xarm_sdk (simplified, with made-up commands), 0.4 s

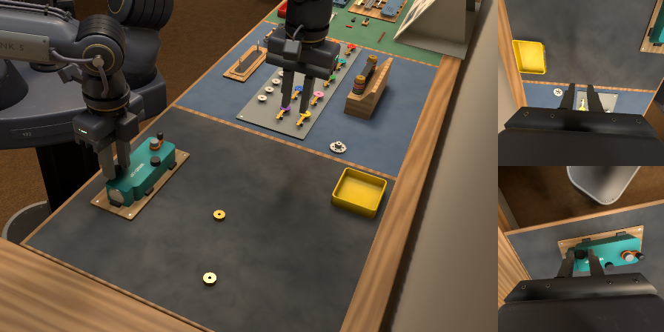R 434 58 59, 0 0 -100, -59 81 0, 26. L 459 375 138, 0 0 -100, -74 -67 0, 23. Base. Camera 1118 -32 643, -68 34 -65, 39 92 7
right.set_servo_cartesian([434.4, 57.8, 58.7, -180.0, 0.2, -144.0])
right.set_gripper_position(202)
left.set_servo_cartesian([459.0, 374.6, 137.6, 179.8, -0.1, -47.9])
left.set_gripper_position(176)
base.move(0.0, 0.0, 0.0)

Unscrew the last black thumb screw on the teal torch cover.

right.set_servo_cartesian([434.6, 58.0, 69.0, -180.0, 0.0, -160.3])
left.set_servo_cartesian([459.0, 374.8, 137.5, 179.8, 0.0, -47.9])
base.move(0.0, -0.1, 0.0)
